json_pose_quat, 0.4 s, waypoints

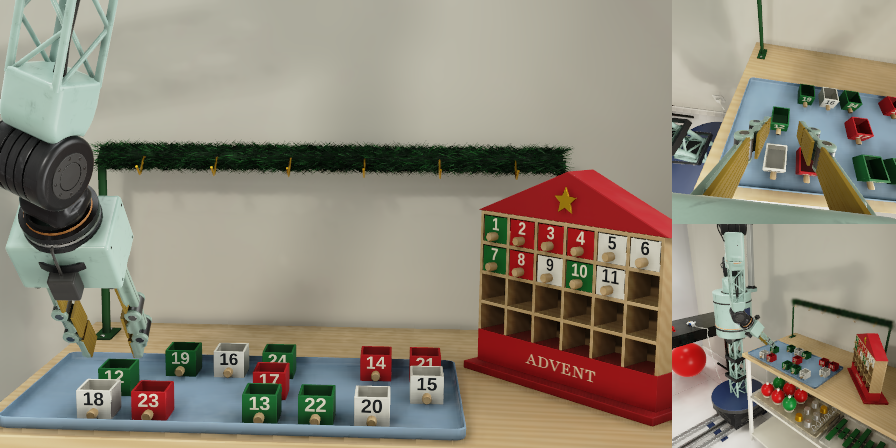R 451 -50 95, 4 67 -74, 100 -4 1, 54. Base. Camera 796 -1362 448, -4 99 -15, 100 4 1
{"arm": {"position": [0.451, -0.050, 0.095], "rotation": [0.245, -0.670, -0.649, -0.264], "gripper": 0.054}, "base": [0.000, 0.000, 0.000]}

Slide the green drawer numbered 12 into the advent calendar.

{"arm": {"position": [0.443, -0.046, 0.084], "rotation": [0.249, -0.668, -0.652, -0.255]}}
